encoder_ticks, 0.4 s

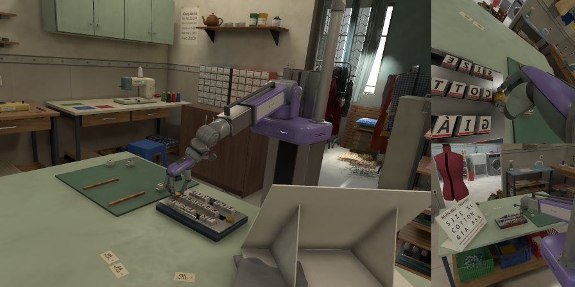R joints -9 77 127 -21 -45 37, 743 79 46, -1 1 -100, 96 -29 -1, 16, tips 15 32 121, 24 64 123, 5 63 122, -8 30 73, -17 31 64. Torso joints 668. Base. Camera 1354 862 518, -68 -68 -27, -72 69 8
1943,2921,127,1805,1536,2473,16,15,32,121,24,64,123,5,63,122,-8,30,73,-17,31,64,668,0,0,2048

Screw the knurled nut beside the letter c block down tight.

1900,2926,149,1655,1392,2804,1,17,50,114,22,55,120,5,54,119,-8,28,67,-16,30,59,668,0,0,2048
